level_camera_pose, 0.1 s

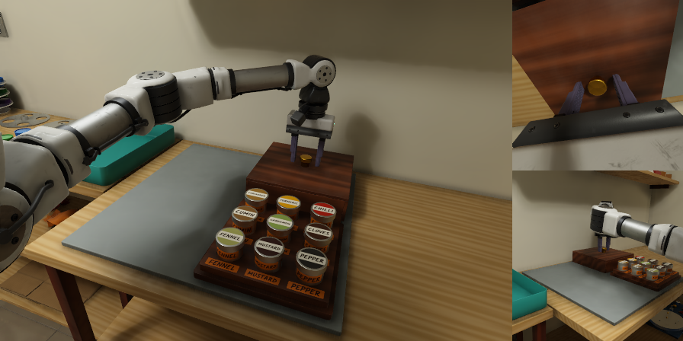R 147 348 715, 0 100 -1, -95 0 32, 54. Base. Camera 1302, 2 48 88, 100 -5 0
R537587429500600499405500532054 B500500500

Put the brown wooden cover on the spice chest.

R537588429500600499405500532054
